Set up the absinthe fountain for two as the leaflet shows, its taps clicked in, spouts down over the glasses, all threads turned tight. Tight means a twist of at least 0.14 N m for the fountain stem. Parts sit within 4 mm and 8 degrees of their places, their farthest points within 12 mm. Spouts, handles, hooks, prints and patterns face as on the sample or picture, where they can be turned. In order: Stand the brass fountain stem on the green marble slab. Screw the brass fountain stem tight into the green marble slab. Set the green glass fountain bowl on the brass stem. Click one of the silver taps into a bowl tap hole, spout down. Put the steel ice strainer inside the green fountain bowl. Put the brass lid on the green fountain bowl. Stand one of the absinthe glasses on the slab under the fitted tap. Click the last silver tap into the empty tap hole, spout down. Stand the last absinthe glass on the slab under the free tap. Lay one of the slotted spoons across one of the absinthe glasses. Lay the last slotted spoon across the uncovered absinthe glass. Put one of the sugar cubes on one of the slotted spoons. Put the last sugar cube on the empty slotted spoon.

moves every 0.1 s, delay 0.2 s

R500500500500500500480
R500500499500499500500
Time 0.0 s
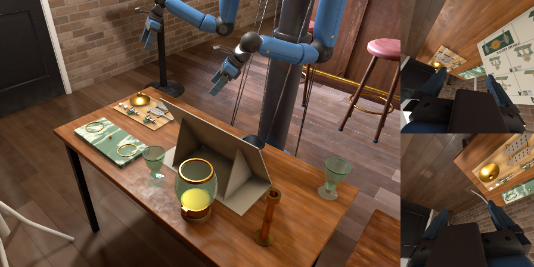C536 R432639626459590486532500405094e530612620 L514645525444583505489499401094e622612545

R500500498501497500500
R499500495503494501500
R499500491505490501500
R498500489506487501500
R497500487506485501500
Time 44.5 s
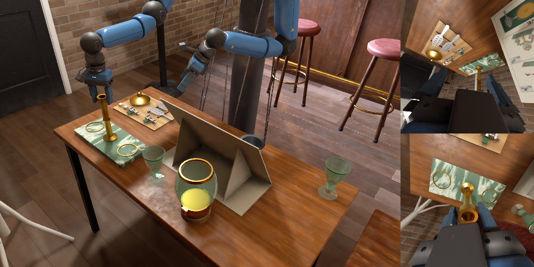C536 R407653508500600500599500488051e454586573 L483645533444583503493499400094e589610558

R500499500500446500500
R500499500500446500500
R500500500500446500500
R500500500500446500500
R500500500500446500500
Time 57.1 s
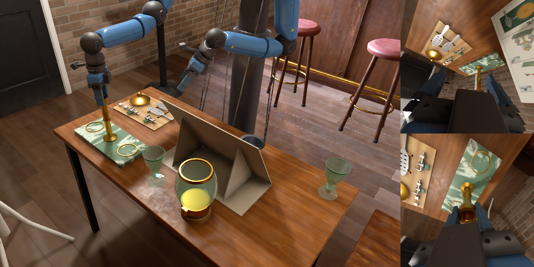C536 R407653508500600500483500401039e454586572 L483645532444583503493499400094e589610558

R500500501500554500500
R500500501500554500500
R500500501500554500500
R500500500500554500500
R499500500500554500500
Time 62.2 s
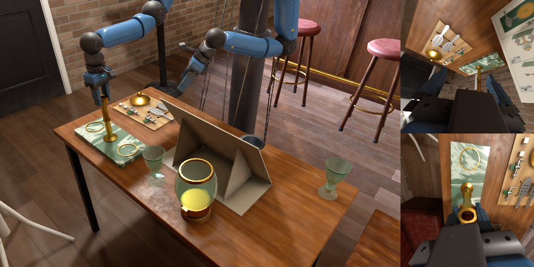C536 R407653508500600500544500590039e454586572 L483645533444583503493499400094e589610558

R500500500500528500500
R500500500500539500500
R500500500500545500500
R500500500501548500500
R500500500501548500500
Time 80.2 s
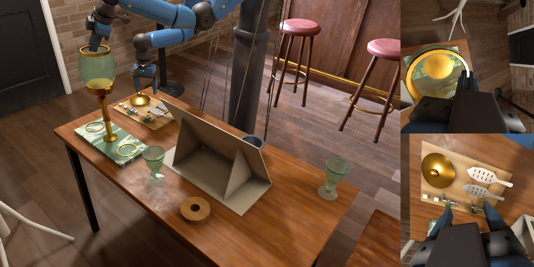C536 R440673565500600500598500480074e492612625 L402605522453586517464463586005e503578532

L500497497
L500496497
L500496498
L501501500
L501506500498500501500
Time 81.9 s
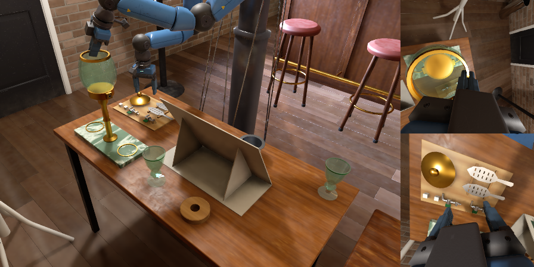C536 R439673564500600500598500480074e492612625 L402609520454587518463463585005e503578531

hold
hold
hold
L500499501
hold
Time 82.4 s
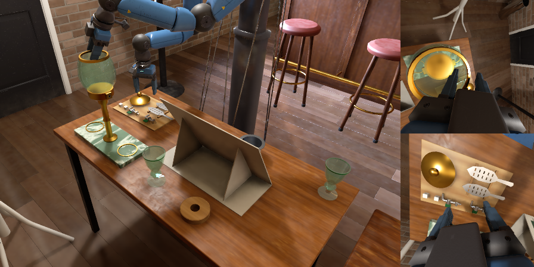C536 R439673564500600500598500480074e492612625 L402610520454587518463463585046e503578531

hold
hold
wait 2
L500500500
L500501500
hold
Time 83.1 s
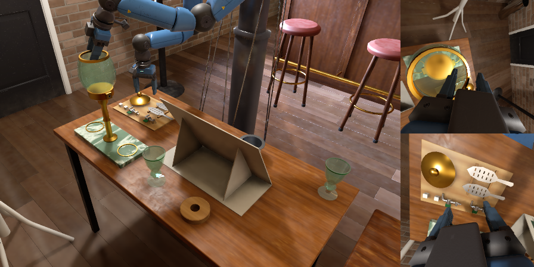C536 R439673564500600500598500480074e492612625 L401610520454587518463463585045e503578531

hold
hold
R500500500500498500470 L503495499
R499501499500495500500 L506489498
R497502498500492500500 L510481496
R495503498500489500500 L513474495
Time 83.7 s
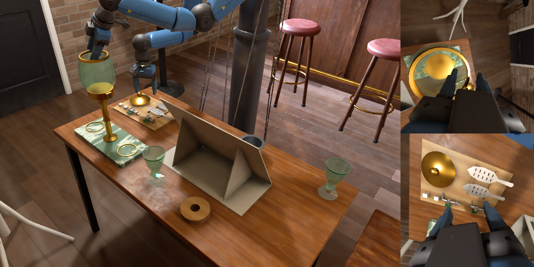C536 R439673564500600500598500483074e492612625 L402609520454587518463463585045e503578531

R494504498500486500500 L512470496
R494505497500483500500 L508470498
R493505496500482500500 L503477499
R492505496500482500500 L500486500
R493505497500482500500 L499493500
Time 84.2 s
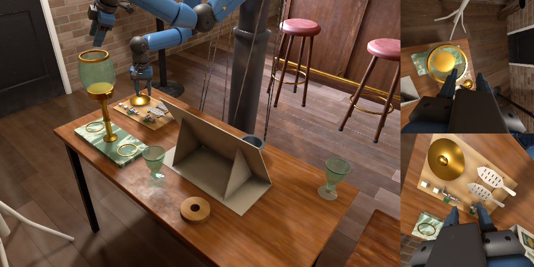C536 R436675563500600500600500509044e490612622 L407594518453587518463463585045e504578530

R493505497500482500500
R493505496500482500500
R493505496500483500500
R494505497500483500500
R494505497500482500500 L500500501
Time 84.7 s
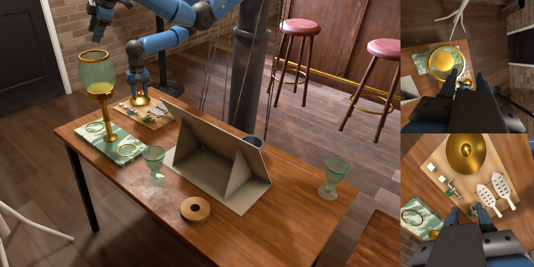C536 R432678561500600500591500542044e487612619 L407592517454587518463463585045e502577529

R494506498500482500500
R494507498500483500500
R496507498500485500500
R498505499500487500500
R499504500500491500500
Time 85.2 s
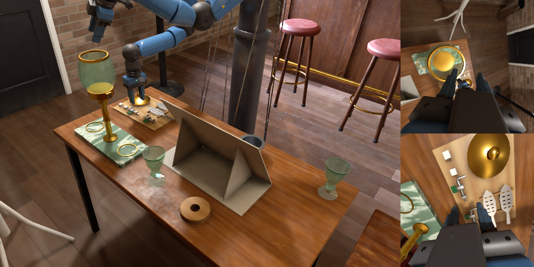C536 R429682559501600500572499569044e484612616 L407592518454587518463463585045e502577529

R500503500500495500500
hold
hold
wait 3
R500505500
R499511499499500501500
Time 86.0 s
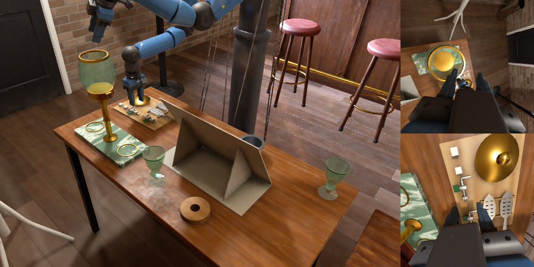C536 R428684559501600501563499577044e483612615 L407592518454587518463463585045e502577529

R498520498499501501500
R497526498
R498525499
R500521500
R500516500
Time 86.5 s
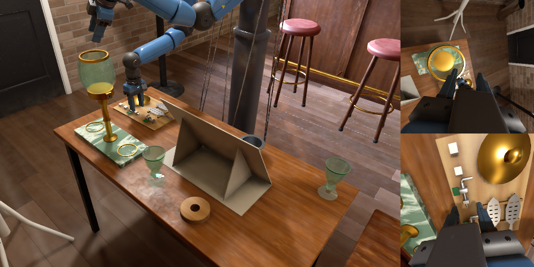C536 R428692558500600500564500577044e481611613 L407592518454587518463463585045e502577529

R500510500
hold
R501501501
R500500500500500500464
R500500500
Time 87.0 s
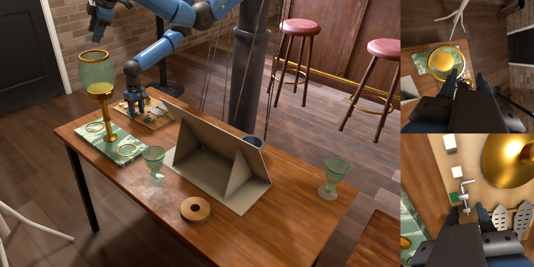C536 R427700558500600500564500577044e479611611 L407592518454587518463463585045e502577529

hold
hold
hold
hold
hold
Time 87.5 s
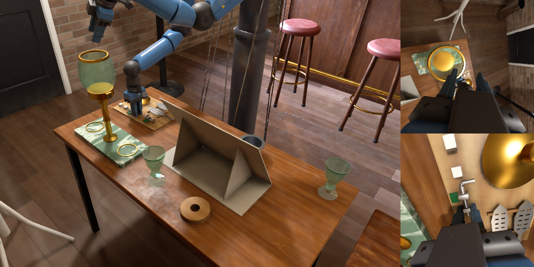C536 R427700558500600500564500577018e479611611 L407592518454587518463463585045e502577529

hold
R500494500 L502500500499501500496
R500487500 L504500499497503501500
R501479500500499501500 L508500499495506503500
R501475499499497501500 L512499498492508504500
R501476498497493502500 L515498497490510504500
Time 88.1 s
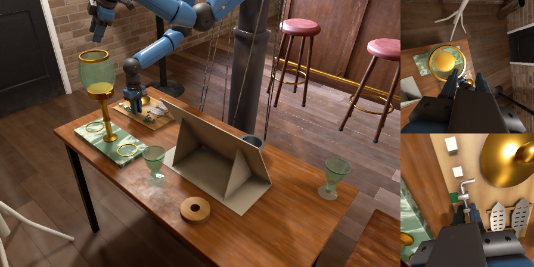C536 R427696558500600500564500577017e480611612 L408592517453587517466465587041e503577529

R502480496495488504500 L517496497488512504500
R503483493493485505500 L517496497487513504500
R504483491493483506500 L517495497487513503500
R505483491493483506500 L517495496487513503500
R506483489493484505500 L517496496487513503500
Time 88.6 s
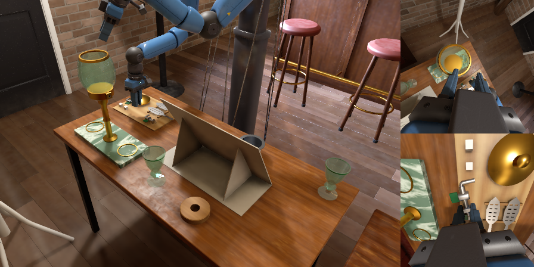C536 R429685556494599490547511588017e486612618 L417590516449586509489483598041e509584531

R507484488493484505500 L517497496488512502500
R507484489493483506500 L517497497488512502500
R507484488493483506500 L517498497487513502500
R507484488493484505500 L517499497487513502500
R508484488493484505500 L517500497487513502500
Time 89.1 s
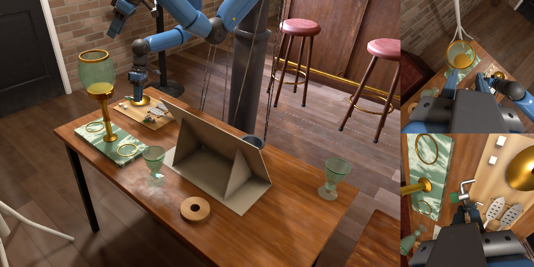C536 R432675550489596474514527595017e491612624 L426588514446584501513507599041e515590533

R508485488493483505500 L517501497487512501500
R509485488493483505500 L516502498487512501500
R509484488492484506500 L516503498487513501500
R509484488492484506500 L516503498487513501500
R509484487493483505500 L516503499487513501500
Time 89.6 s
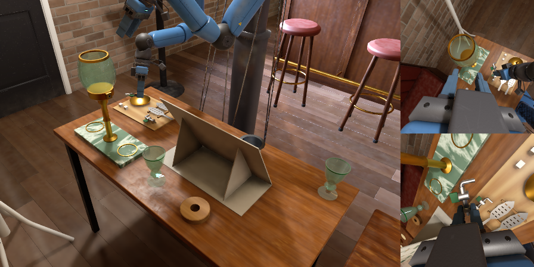C536 R436667543490590458481540590017e494612627 L435589512443582494536532588041e522596535

R509484487493483505500 L516504499487513501500
R509485487493484505500 L516505498487513501500
R510485488493484505500 L516506498487513501500
R510484488493483506500 L515506498487513501500
R510485488493483506500 L515506499487513500500
